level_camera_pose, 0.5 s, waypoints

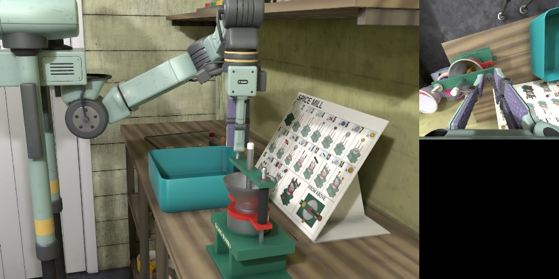R 59 213 803, 0 100 0, -3 0 100, 19. Base. Camera 448, 0 25 97, 100 -1 0
R515553451500600500497500600019 B500500500

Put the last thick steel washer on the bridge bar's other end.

R515556451500600500497500600010
